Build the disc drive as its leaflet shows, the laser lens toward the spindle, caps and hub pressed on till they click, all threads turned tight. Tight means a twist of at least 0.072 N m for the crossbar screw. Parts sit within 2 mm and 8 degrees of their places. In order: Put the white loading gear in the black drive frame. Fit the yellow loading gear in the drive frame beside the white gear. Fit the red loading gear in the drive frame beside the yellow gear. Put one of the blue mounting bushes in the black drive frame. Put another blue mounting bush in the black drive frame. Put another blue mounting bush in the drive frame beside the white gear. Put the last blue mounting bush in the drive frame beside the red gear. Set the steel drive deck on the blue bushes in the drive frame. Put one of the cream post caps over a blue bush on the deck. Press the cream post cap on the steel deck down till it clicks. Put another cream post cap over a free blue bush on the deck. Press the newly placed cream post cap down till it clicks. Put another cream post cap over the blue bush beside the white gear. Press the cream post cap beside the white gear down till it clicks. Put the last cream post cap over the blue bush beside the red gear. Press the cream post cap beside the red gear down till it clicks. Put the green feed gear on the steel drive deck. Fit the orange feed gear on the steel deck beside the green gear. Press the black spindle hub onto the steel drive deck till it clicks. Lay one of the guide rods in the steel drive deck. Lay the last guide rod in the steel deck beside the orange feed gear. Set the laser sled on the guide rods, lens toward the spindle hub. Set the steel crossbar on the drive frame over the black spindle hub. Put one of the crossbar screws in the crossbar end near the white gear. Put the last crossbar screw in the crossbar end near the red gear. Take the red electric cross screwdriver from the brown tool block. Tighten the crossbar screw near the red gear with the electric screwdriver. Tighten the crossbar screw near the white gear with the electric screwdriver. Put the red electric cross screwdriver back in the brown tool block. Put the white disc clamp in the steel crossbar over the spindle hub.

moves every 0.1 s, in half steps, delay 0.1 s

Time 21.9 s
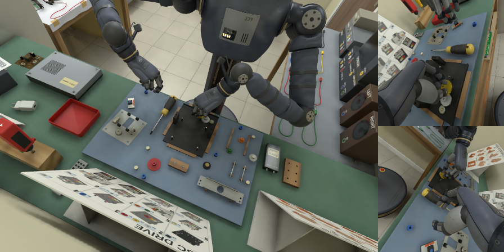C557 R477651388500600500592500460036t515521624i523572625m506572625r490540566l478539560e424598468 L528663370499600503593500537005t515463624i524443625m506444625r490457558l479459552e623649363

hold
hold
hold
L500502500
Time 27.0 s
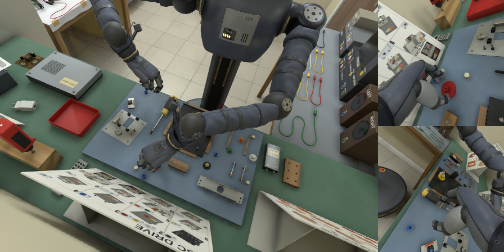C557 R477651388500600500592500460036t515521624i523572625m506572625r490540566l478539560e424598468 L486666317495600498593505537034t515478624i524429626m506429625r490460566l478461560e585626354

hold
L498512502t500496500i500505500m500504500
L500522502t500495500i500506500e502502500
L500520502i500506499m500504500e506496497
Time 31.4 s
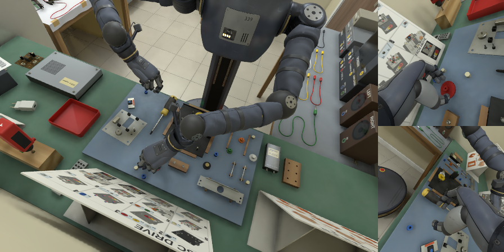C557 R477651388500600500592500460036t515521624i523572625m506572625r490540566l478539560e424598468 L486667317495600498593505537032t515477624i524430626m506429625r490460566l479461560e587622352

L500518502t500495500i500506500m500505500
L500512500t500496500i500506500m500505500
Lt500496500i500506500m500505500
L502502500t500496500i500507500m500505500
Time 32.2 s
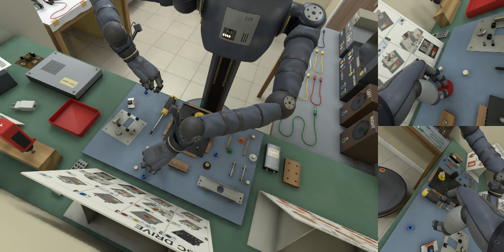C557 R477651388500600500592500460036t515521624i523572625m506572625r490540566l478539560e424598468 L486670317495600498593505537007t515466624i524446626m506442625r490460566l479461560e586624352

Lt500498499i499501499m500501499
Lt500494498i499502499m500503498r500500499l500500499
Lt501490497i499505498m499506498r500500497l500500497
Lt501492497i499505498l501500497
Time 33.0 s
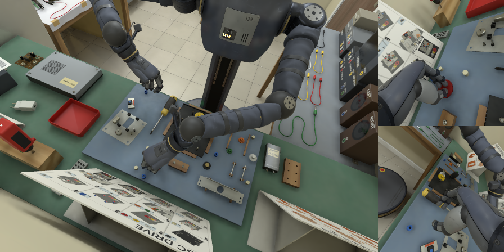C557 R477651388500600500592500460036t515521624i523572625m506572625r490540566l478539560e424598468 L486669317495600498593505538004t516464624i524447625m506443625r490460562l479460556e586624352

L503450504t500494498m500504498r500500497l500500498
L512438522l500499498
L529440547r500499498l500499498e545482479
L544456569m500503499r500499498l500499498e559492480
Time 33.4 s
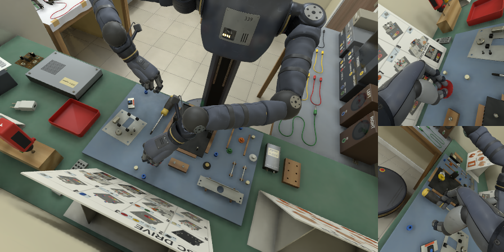C557 R477651388500600500592500460036t515521624i523572625m506572625r490540566l478539560e424598468 L488659320495600498593505538004t515465624i524447625m506443625r490460559l479460553e589621350

L550478582
L554492589
L554500591r500498499l500499499
L552502592
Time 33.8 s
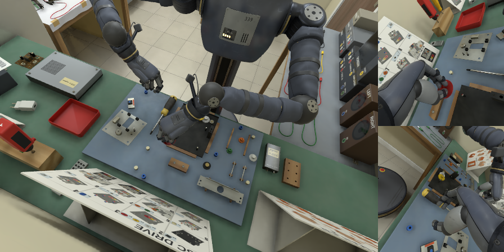C557 R477651388500600500592500460036t515521624i523572625m506572625r490540566l478539560e424598468 L499654338495600497592506538004t515465624i524447625m506443625r490459557l478459551e602621347

L552502592
L554502591e537512503
L554504591e531510504
L551508588
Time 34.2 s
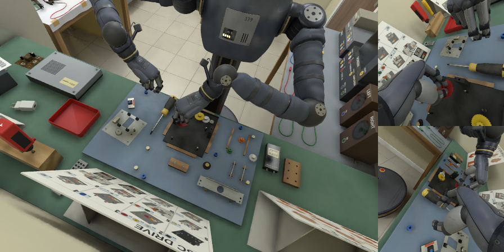C557 R477651388500600500592500460036t515521624i523572625m506572625r490540566l478539560e424598468 L511654357495600497592506538004t515464624i524447625m506443625r490457556l478458551e612625348

L549514584t499494498l501500501
L537524564
L521534535
L509530515
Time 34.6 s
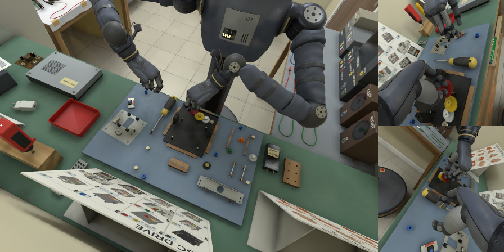C557 R477650388500600500592500460036t515521624i523572625m506572625r490540566l478539560e424598468 L520658373495600498592506538004t515465624i524447625m506443625r490457556l479458551e617630350

hold
hold
hold
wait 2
L498502500
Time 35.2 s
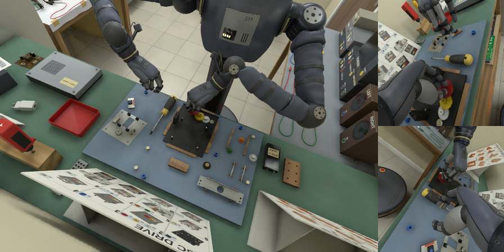C557 R477651388500600500592500460036t515521624i523572625m506572625r490540566l478539560e424598468 L521661374495600498593505538004t514465624i524448625m506443625r490457556l479458552e618632351

L498506500498500498500
L498508500
L500508500
L500510500
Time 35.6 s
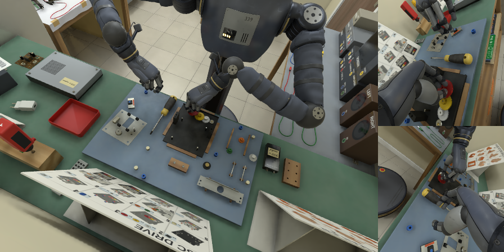C557 R477651388500600500592500460036t515521624i523572625m506572625r490540566l478539560e424598468 L520662374496600497593505538004t514465624i524448625m506443625r490457556l479458552e617633351

L500510500
L500510500
L500510500
L500510500
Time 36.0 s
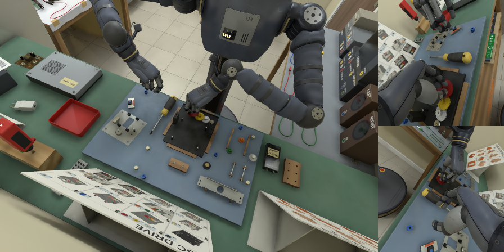C557 R477651388500600500592500460036t515521624i523572625m506572625r490540566l478539560e424598468 L521664374496600497593505538004t514465624i524448625m506443625r490457556l479458552e618634352

L500508500
hold
hold
R498502502 Lt501494499i499502499m500504498
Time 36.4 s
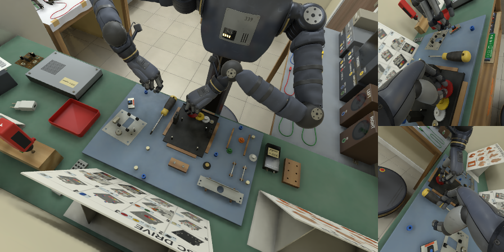C557 R477651388500600500592500460036t515521624i523572625m506572625r490540566l478539560e424598468 L521665374496600497593505537004t514465624i524448625m506443625r490457556l479458552e618635352

R494510509 Lt500497499i500501499m500502499
R488518521500500498500 Lt500500499i500499500m500499500
R480530534499500496500 L500498500t500501500i500498500m500498500
R475540541497498496500 L500496502t500503500i500497500m500497500
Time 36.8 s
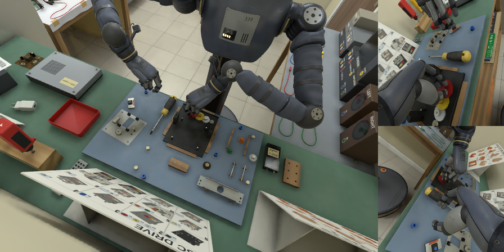C557 R475653391501600500592499460036t515521624i523572625m506572625r490540566l478539560e424596470 L521665374496600497593505537006t514466623i524447625m506442625r490457556l479458552e618635352

R473546542497498496500 L500488502t500504500i500496500m500496500
R477548537497500494500 L500476500t500509500i500487500m500491500r500501502l500501501
R484544523499500496500 L500458498t500511500i500484500m500488500r500503503l500500503
R494536511 L502440500t501508500r500502506l500502505e486464482
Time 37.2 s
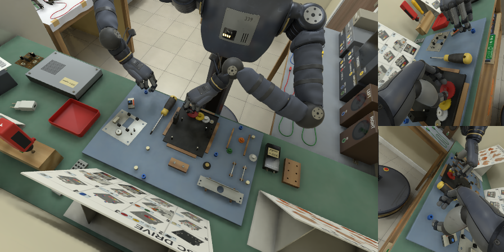C557 R470664400505600498592495461036t515521624i523572625m506572625r490540566l478539560e427590478 L521661374496600497593505538020t514472624i524438625m506436625r490458557l479459552e617633352

R499520504 L502420498r500501504l500501503e483452477
L506408491r500500503e483444477
R500500500 L519408474502500498500t500500501i500499501m501500500r500500502l500500502
L532420455
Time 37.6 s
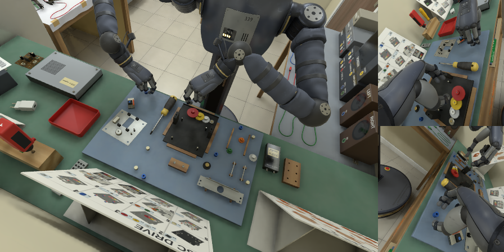C557 R469667401505600498592495461036t515521624i523572625m506572625r490540566l478539560e427590478 L522644372496600497593505537035t515478624i524429625m506428625r490460562l478460556e614624347

L546446434r500500502
L556472420502500498500r500500502l500500501
L561490413l500500501
L561498413r500500502l501501502
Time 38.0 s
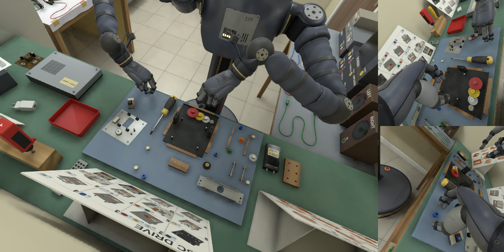C557 R470667401505600498592495461036t515521624i523572625m506572625r490540566l478539560e427590478 L532633357498600498593503538035t515478625i524428626m507428625r490460565l478460558e625616345

L561500413502500498500
L561500415
L559502415
L561500413
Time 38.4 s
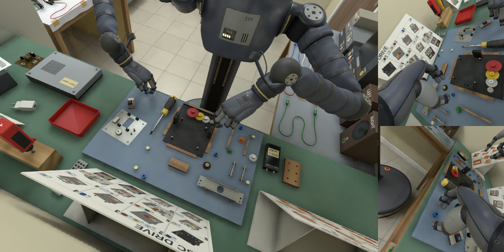C557 R469667401505600498592495461036t515521624i523572625m506572625r490540566l478539560e426590478 L545633338499600499593502537035t515478625i524428626m507428625r491460566l479461560e641615349

L561500413500498498500
L561500415
L559502415502500498500
L556504420
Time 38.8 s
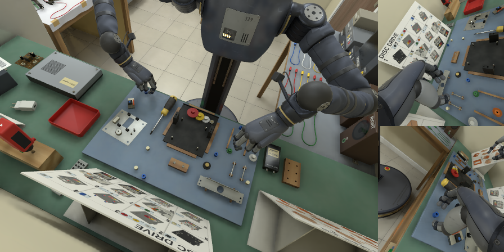C557 R470667401505600498592495461036t515521624i523572625m506572625r490540566l478539560e426590478 L558633319500600500592501538035t515478625i524428626m507428625r491460566l479461560e650614353

L544512434
L530518456
L516514479
hold
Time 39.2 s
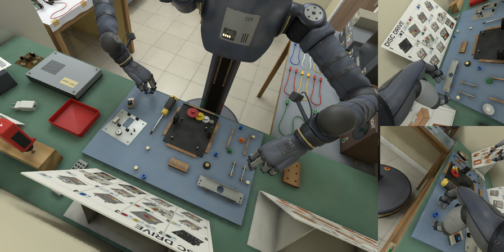C557 R470667400505600498592495461036t515521624i523572625m506572625r490540566l478539560e427590478 L567636307500600500593500538035t515478625i524428626m507428625r491460566l479461560e653614354

hold
hold
R500510498t500505500i500496500m500495500
R500520498498500498500
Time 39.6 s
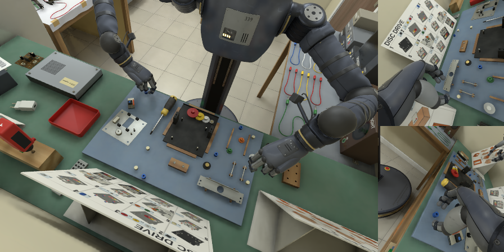C557 R469667400505600498592495461035t515522624i523572625m506572625r490540566l478539560e427590478 L567636307500600500593500538035t515478625i524428626m507428625r491460566l479461560e653614354

R500518500t500505500m500495500
R500510500t500504500i500496500m500495500
R500504500t500504500m500495500
Rt500504500i500496500m500495500
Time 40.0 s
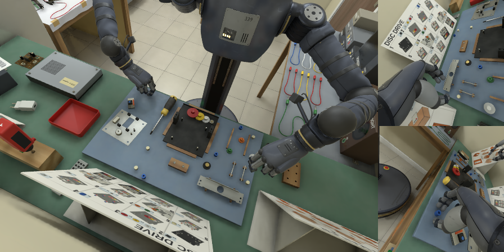C557 R469671400505600497592494461024t515527624i523567625m506565625r490540566l478539560e426591477 L567636307500600500593500538035t515478625i524428626m507428625r491460566l479461560e653614354

Rt500504500i500496500m500495500
Rt500504500i500496500m500495500
Rt500504500i500496500m500495500
Rt500505500i500496500m500495500
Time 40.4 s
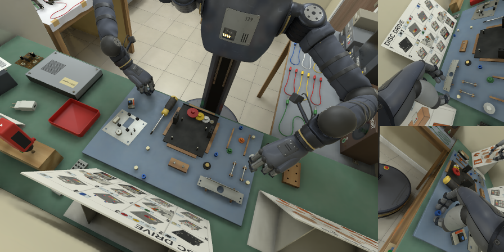C557 R469671400505600497592494461014t515532624i523562625m506558625r490540566l478539560e426591477 L567636307500600500593500538035t515478625i524428626m507428625r491460566l479461560e653614354

Rt500505500i500496500m500495500
Rt500505500i500496500m500495500
Rt500500499i500496500m500500499
Rt500504499i500499500m500498499
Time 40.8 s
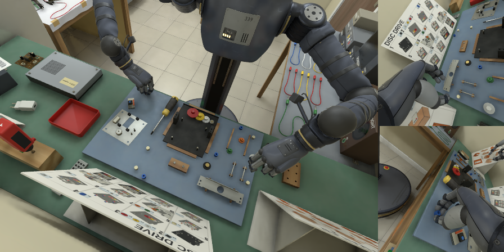C557 R469671400505600497592494461007t516534625i524558625m507554626r490540566l478539560e426591477 L567636307500600500593500538035t515478625i524428626m507428625r491460566l479461560e653614354

Rt500508498i499498499m499496498r500500499l501501499
Rt501513497i499497499m499494498r500500497l501501497
Rt501511497
Rt500509497i499496498r500500497l501500497
